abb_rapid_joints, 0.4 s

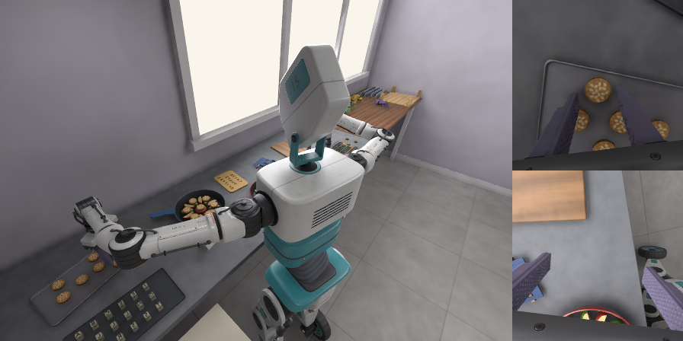R joints 88 80 -73 108 -86 104 126, 389 -423 1038, 1 0 -100, -99 13 -1, 128. L joints 85 79 -92 64 92 -84 -147, 410 638 913, -1 0 -100, -74 67 1, 52. Torso joints 390. Base. Camera -372 480 1718, 69 -45 -57, -55 -84 0
T_ROB_R: MoveAbsJ [88.2,80.0,-72.7,107.7,-85.6,104.4,125.6], vmax, fine, tool0;
T_ROB_R: g_MoveTo 128.0;
T_ROB_L: MoveAbsJ [84.5,79.0,-91.6,64.3,91.7,-83.6,-146.8], vmax, fine, tool0;
T_ROB_L: g_MoveTo 51.9;
Set_torso [390.1];
Set_base [0.0,0.0,0.0];

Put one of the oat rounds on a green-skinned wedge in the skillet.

T_ROB_L: MoveAbsJ [80.4,78.0,-92.4,63.1,93.2,-78.8,-147.3], vmax, fine, tool0;
